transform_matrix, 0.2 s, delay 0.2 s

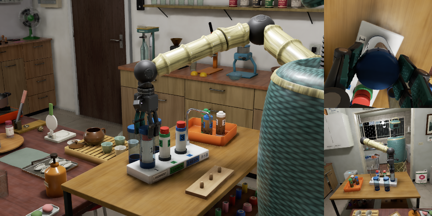R 715 73 1078, 0 1 -100, 99 16 0, 60. Base. Camera -453 936 1616, 74 -60 -29, -63 -78 -1
matrix: -0.157 0.988 -0.001 0.715 0.988 0.157 0.011 0.073 0.011 0.000 -1.000 1.078; gripper: 0.060
base: 0.000 0.000 0.000

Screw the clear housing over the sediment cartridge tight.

matrix: 0.639 0.769 -0.005 0.715 0.769 -0.639 -0.005 0.069 -0.007 0.000 -1.000 1.078; gripper: 0.050
